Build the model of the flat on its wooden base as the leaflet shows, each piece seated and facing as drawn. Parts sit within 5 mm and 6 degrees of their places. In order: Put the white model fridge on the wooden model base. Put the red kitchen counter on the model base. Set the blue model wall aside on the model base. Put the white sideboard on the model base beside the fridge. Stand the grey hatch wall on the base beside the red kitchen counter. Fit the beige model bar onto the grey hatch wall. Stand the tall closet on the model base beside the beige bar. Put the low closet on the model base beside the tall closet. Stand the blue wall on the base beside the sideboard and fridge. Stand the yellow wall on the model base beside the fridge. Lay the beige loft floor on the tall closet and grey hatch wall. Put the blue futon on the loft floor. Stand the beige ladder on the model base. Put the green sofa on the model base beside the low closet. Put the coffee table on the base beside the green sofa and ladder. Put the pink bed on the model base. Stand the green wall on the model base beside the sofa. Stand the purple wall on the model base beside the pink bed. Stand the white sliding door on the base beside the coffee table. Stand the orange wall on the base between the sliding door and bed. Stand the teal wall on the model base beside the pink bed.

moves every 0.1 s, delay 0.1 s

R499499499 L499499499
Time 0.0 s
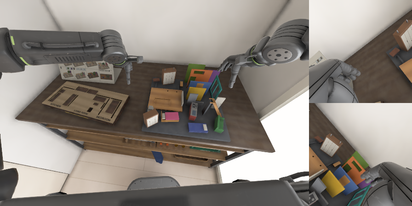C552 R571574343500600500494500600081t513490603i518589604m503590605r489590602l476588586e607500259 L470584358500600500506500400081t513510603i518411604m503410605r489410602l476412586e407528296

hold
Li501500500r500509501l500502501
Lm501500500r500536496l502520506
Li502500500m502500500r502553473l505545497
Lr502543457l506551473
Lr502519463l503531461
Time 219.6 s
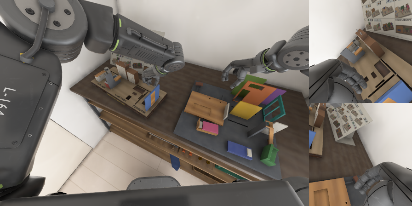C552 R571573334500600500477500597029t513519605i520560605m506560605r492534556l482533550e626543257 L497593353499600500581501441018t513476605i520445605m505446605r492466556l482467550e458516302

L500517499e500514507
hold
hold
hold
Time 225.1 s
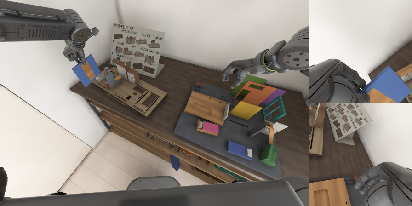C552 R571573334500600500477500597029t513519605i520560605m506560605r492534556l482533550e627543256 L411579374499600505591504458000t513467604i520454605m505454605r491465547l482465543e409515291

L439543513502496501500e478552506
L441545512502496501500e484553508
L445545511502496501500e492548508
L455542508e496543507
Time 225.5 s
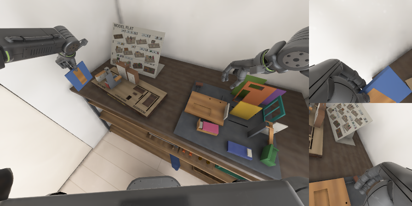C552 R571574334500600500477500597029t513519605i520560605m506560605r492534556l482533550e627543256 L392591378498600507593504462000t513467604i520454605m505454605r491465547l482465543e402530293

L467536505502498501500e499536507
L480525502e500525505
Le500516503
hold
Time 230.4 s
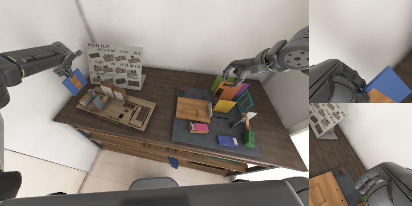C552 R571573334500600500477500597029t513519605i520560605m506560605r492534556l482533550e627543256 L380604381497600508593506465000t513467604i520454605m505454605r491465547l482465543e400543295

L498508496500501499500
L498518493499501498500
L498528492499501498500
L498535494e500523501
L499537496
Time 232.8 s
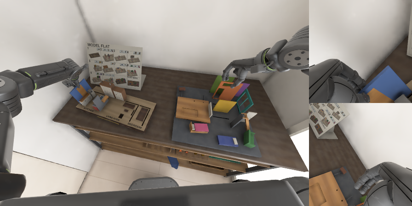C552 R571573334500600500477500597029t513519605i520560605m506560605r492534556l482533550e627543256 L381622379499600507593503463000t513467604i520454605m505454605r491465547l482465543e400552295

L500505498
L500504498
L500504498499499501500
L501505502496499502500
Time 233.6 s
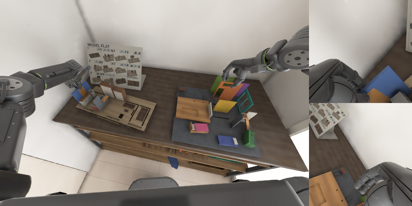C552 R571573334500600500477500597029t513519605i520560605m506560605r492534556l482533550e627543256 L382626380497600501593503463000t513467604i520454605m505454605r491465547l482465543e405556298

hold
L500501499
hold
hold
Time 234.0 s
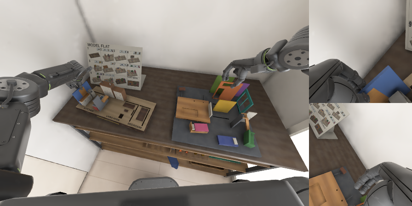C552 R571573334500600500477500597029t513519605i520560605m506560605r492534556l482533550e627543256 L382627380497600501593503463000t513467604i520454605m505454605r491465547l482465543e407557299

hold
Lt503475487i497514493m499511494r500499500
Lt501491497i499505498m500504498
Lt500501500i500499500m500499500r500501500
Lt500501500i500499500r500501500
Lt500501500i500498500m500498500
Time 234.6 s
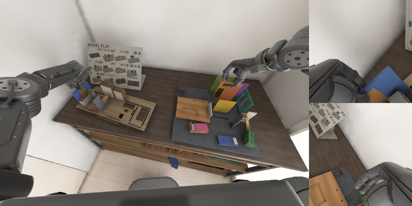C552 R571573334500600500477500597029t513519605i520560605m506560605r492534556l482533550e627543256 L382627380497600501593503463003t512469605i520453605m505453605r491465547l482465543e407557299

Lt500502500i500498500m500498500
L500499498t500505500i500494500m500494500r500500501l500500501
Lt500506500r500500503l501502502
Lr500501503l500501503
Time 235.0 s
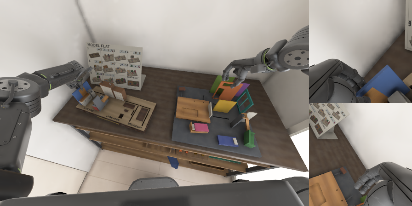C552 R571573334500600500477500597029t513519605i520560605m506560605r492534556l482533550e627543256 L382627380497600501593503463013t512473605i520448605m505448605r491465548l482466544e407557299

Lt500502500i500499500r500501506
L500498499l500500505
L500491499
L501482499r500500502
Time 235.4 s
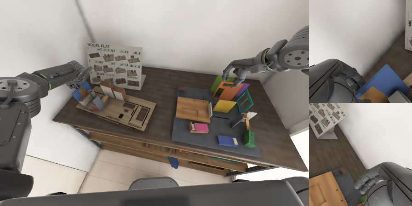C552 R571573334500600500477500597029t513519605i520560605m506560605r492534556l482533550e627543256 L382627380497600501593503463016t512475605i520446605m505446605r491466554l482467548e407557299

L503468499
L508459499500501500500t500501500i500499500m500499500
Re500499501 L526463502500503499500e500475500
L545474505499504498500
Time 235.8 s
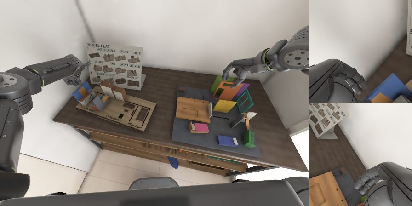C552 R571573334500600500477500597029t513519605i520560605m506560605r492534556l482533550e627543256 L383618380497600501593504463017t512476605i520446605m505446605r491466555l482467550e405553298

L558486507499505498500
L563493508499505498500
L557497507499505498500
L548498505500504498500
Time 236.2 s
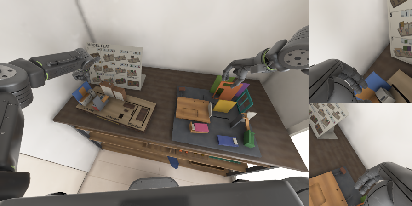C552 R571573334500600500477500597029t513519605i520560605m506560605r492534556l482533550e627543256 L400613383498600500591502458018t512476605i520445605m505446606r491466555l482467550e408548300

L531499502
L517499500500502499500
hold
hold
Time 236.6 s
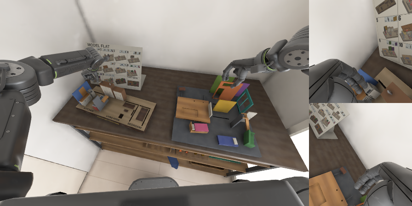C552 R571573334500600500477500597029t513519605i520560605m506560605r492534556l482533550e627543256 L410613384500600500590500456018t512476605i520445605m505446606r491466555l482467550e412548302

hold
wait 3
L498499499
hold
hold
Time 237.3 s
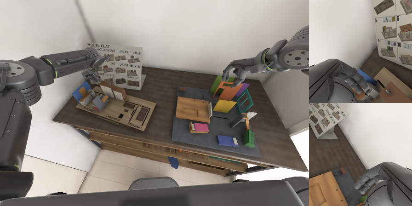C552 R571573334500600500477500597029t513519605i520560605m506560605r492534556l482533550e627543256 L411613384500600500589500455018t512476605i520445605m505446606r491466555l482467550e412548302

hold
hold
B500500498
B500501493
B499502485
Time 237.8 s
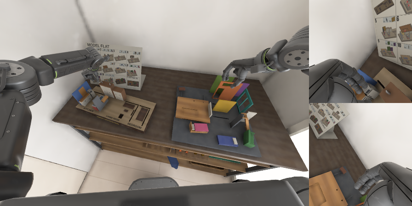C552 R571573334500600500477500597029t513519605i520560605m506560605r492534556l482533550e627543256 L410613384500600500589500455018t512476605i520445605m505446606r491466555l482467550e412548302

B499503477
B498504469
B498505462
B498505455
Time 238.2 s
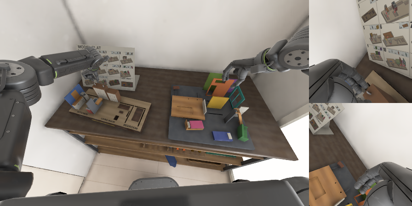C552 R571573334500600500477500597029t513519605i520560605m506560605r492534556l482533550e626543258 L410613384500600500589500455018t512476605i520445605m505446606r491466555l482467550e411548301

B498506448
B497507441
B497508436
B496509431
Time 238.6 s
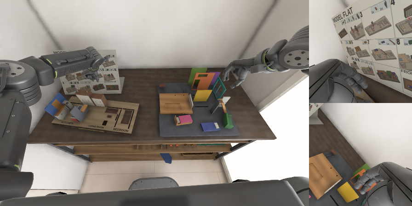C552 R571573334500600500477500597029t513519605i520560605m506560605r492534556l482533550e626543259 L410613384500600500589500455018t512476605i520445605m505446606r491466555l482467550e410548300

L499499498 B496510426
B496510422
B497510419
B496510417
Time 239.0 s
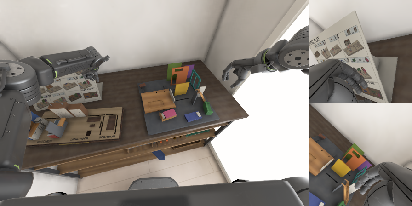C552 R571573334500600500477500597029t513519605i520560605m506560605r492534556l482533550e626543260 L410613384500600500589500455018t512476605i520445605m505446606r491466555l482467550e410548300

B496511416
B496511415
B496511414
B496511415
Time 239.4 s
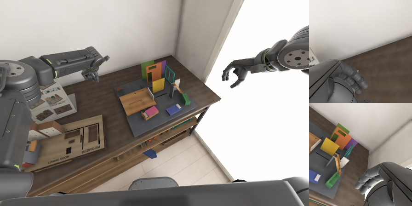C552 R571573334500600500477500597029t513519605i520560605m506560605r492534556l482533550e626543260 L410613384500600500589500455018t512476605i520445605m505446606r491466555l482467550e410548299

B496511417
B497510419
B497510421
B497510425
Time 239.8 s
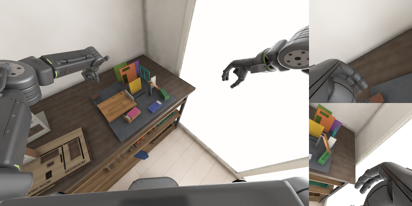C552 R571573334500600500477500597029t513519605i520560605m506560605r492534556l482533550e626543260 L410613384500600500589500455018t512476605i520445605m505446606r491466555l482467550e410548300

B496509430
B497508435
B497507441
B497507447
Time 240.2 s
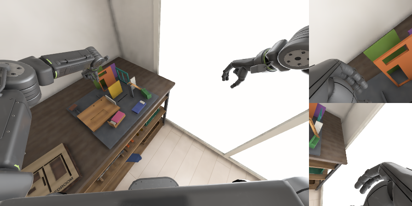C552 R571573334500600500477500597029t513519605i520560605m506560605r492534556l482533550e627543256 L410613384500600500589500455018t512476605i520445605m505446606r491466555l482467550e412548302

B498506453
B498505460
B498504468
B499503476
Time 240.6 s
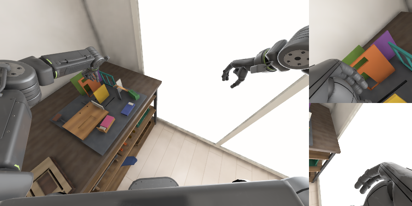C552 R571573334500600500477500597029t513519605i520560605m506560605r492534556l482533550e626543258 L410613384500600500589500455018t512476605i520445605m505446606r491466555l482467550e411548301

B500502483
B500501491
hold
hold
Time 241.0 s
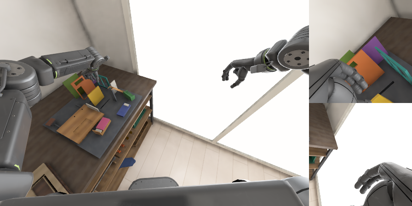C552 R571573334500600500477500597029t513519605i520560605m506560605r492534556l482533550e627543256 L410613384500600500589500455018t512476605i520445605m505446606r491466555l482467550e412548302

hold
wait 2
L492508493500499500500
L486516488500497500500
L481521485
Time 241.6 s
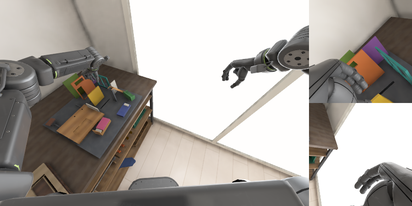C552 R571573334500600500477500597029t513519605i520560605m506560605r492534556l482533550e627543256 L410613384500600500589500455018t512476605i520445605m505446606r491466555l482467550e411548302

L482521486500497500500
L487516490
hold
hold
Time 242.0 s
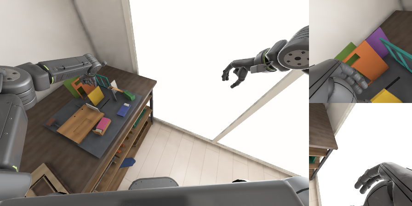C552 R571573334500600500477500597029t513519605i520560605m506560605r492534556l482533550e627543256 L405620380500600500591500458018t512476605i520445605m505446606r491466555l482467550e408550300

hold
hold
hold
L500509498
L500519498
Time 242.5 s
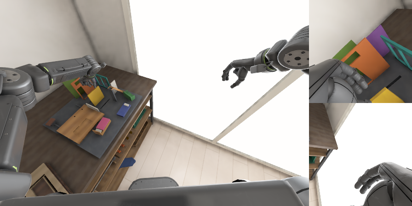C552 R571573334500600500477500597029t513519605i520560605m506560605r492534556l482533550e627543256 L404621380500600500591500458018t512476605i520445605m505446606r491466555l482467550e407551300

L500526498
L499526499
L499520499
hold
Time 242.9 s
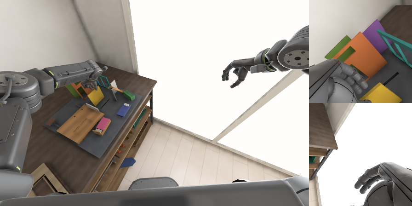C552 R571573334500600500477500597029t513519605i520560605m506560605r492534556l482533550e627543256 L404627380500600500591500458018t512476605i520445605m505446606r491466555l482467550e409555300

L500504498
Lt500496500i500503500m500503500
Lt500494500i500505500m500505500
Lt500494500i500505500m500506500
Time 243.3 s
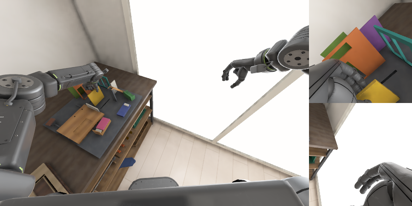C552 R571573334500600500477500597029t513519605i520560605m506560605r492534556l482533550e627543256 L404630380500600500591500458017t512476605i520446605m505446606r491466555l482467550e409557301

Lt500494500i500506500m500506500
Lt500495500i500506500m500506500
Lt500495500i500506500m500506500
Lt500497499i500503500m500502499
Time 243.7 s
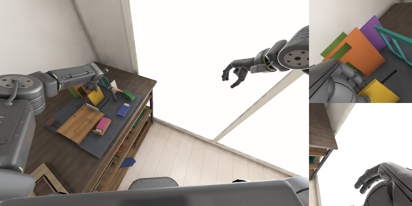C552 R571573334500600500477500597029t513519605i520560605m506560605r492534556l482533550e627543256 L404630380500600500591500458004t512469605i520453606m505453606r491466555l482467550e409557301

Lt502484494i498506497m500506496r500500499l501500499
Lt504472486i497511494m499511492r500500498l501500498
Lt505466480i496516491m499516490r500500497
Lt505468482l500500498
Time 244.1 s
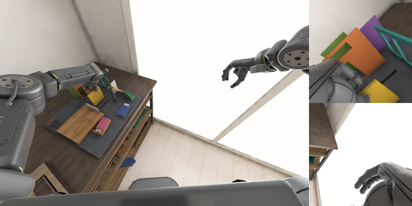C552 R571573334500600500477500597029t513519605i520560605m506560605r492534556l482533550e627543256 L404630380500600500591500458001t512467605i520454606m505454605r492466554l482467549e409557301

Li496517492r500500498l500500498
Lr500500498
Lr500500498l500499498
hold
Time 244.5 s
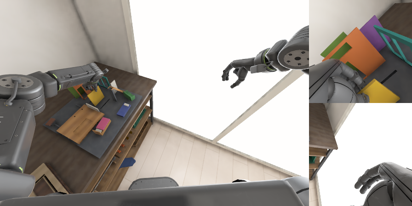C552 R571573334500600500477500597029t513519605i520560605m506560605r492534556l482533550e627543256 L404630380500600500591500458000t512467604i520454605m504454605r492467551l482467546e409557301

Lr500500498l500499498
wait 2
Lr500499499l500499499
L500494499
L500486499
L499471498500501500500e494482498
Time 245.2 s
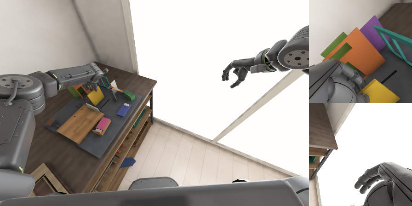C552 R571573334500600500477500597029t513519605i520560605m506560605r492534556l482533550e627543256 L404630380500600500591500458000t512467604i521454605m504454605r492466548l482465543e409556301

Re500499501 L497455497500503500500r500499499e488472494
L491443495501507500500e479465487
L484436493501514499500
L479438491502520499500
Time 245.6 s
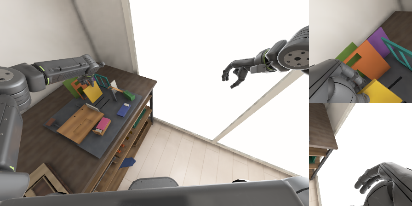C552 R571573334500600500477500597029t513519605i520560605m506560605r492534556l482533550e627543256 L403617379499600501589501454000t512467604i521454605m504454605r492465547l482464543e406549299

L475445489502524499500
L474453489502525499500
L473460489502526499500
L473463489502526499500
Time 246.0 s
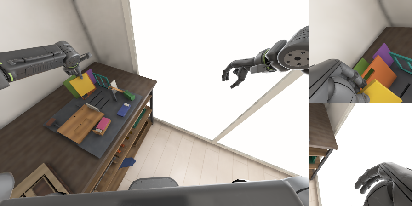C552 R571573334500600500477500597029t513519605i520560605m506560605r492534556l482533550e627543256 L396600377501600502575501434000t512467604i521454605m504454605r492465547l482464543e394540289

L473465489502526499500e475493468
L473465488502526499500e478494469
L473465488503526499500t505469482i495517491r500499499e481495472
L473465488503527498500
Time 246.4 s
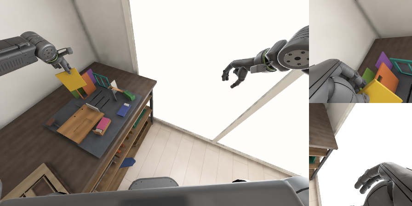C552 R571573334500600500477500597029t513519605i520560605m506560605r492534556l482533550e627543256 L388589374503600504554502416000t512467604i521454605m504454605r492465547l482464543e386538278

L473465489502527498500
L473466489502526498500
L473465490502526498500
L473466489502526499500
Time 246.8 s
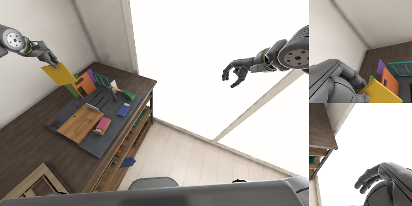C552 R571572334500600500477500597029t513519605i520560605m506560605r492534556l482533550e627543257 L380579371506600504529502404000t512467604i520454605m504454605r492464547l482464543e381537271

L474466489502526499500
L476468489502525499500
L479472491502522498500
L485479493502516499500
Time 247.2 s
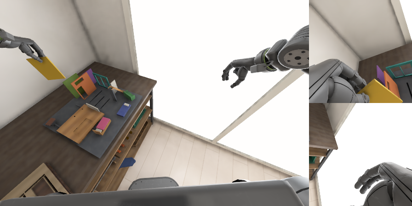C552 R571572334500600500477500597029t513519605i520560605m506560605r492534556l482533550e627543257 L371567367509599504499504400000t512467604i520454605m504454605r492464547l482464543e381537270

L491488495501510499500
hold
L499497498
hold
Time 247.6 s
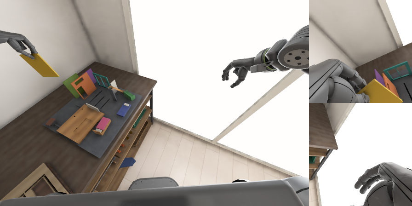C552 R571572334500600500477500597029t513519605i520560605m506560605r492534556l482533550e627543256 L369565366511599504491505401000t512467604i520454605m504454605r492464547l482464543e382537272

hold
hold
B500500502
B500499508
B501499517
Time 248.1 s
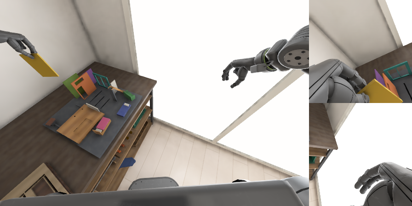C552 R571572334500600500477500597029t513519605i520560605m506560605r492534556l482533550e627543256 L368564366511599504491505401000t512467604i520454605m504454605r492464547l482464543e382537272

B501498527
B502498536
B502497545
B502497552
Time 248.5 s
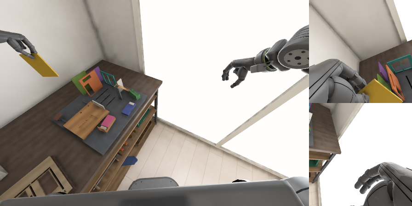C552 R571573334500600500477500597029t513519605i520560605m506560605r492534556l482533550e627543257 L368564366510599504491505401000t512467604i520454605m504454605r492464547l482464543e382537272

B502496559
B503496566
B503495572
B503495576
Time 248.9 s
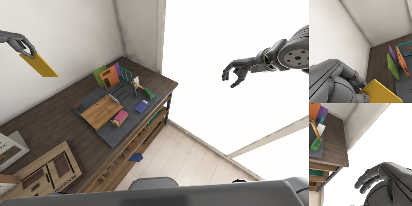C552 R571572334500600500477500597029t513519605i520560605m506560605r492534556l482533550e627543257 L368564366511599504491505401000t512467604i520454605m504454605r492464547l482464543e382537272

B503495580
B504495582
Lt504469483i496518491m500516491 B504495584
B504495584
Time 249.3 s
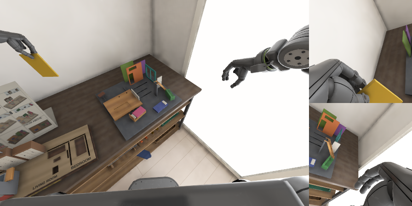C552 R571572334500600500477500597029t513519605i520560605m506560605r492534556l482533550e627543257 L368564366511599504491505401000t512467604i520454605m504454605r492464547l482464543e382537272

B503495583
L501499498 B503495581
B503495579
B503495575
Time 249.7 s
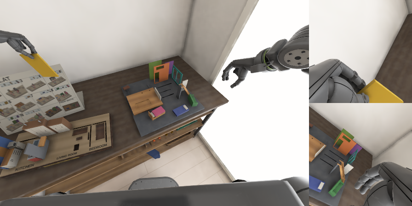C552 R571573334500600500477501597029t513519605i520560605m506560605r492534556l482533550e627543256 L368565366511599504491505401000t511467604i519454605m505454605r492464547l482464543e382537272

B503495569
B503496563
B503496557
B502497549
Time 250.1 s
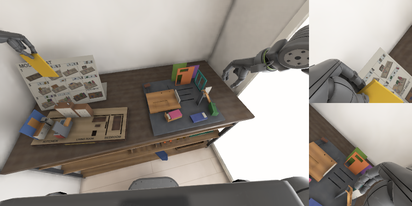C552 R571572334500600500477500597029t513519605i520560605m506560605r492534556l482533550e627542257 L369565366511599504491505401000t511467604i519454605m505454605r492464547l482464543e382537272

B501497541
B501498532
B501498524
B501499514
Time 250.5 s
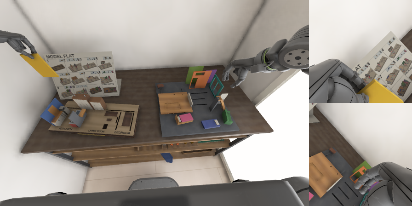C552 R571572334500600500477500597029t513519605i520560605m506560605r492534556l482533550e627543257 L369565366511599504491505401000t511467604i519454605m505454605r492464547l482464543e382537272

hold
hold
hold
hold
